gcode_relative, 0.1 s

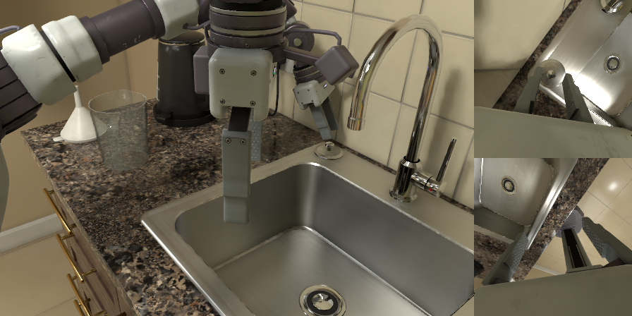R 439 86 1164, 0 0 -100, 0 -100 0, 104. L 572 605 964, 41 -9 -91, -34 -94 -6, 38. Camera 483 -274 1397, -13 86 -50, 99 15 0

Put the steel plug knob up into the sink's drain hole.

T2 G91 G1 X0.4 Y0.7 Z0.1
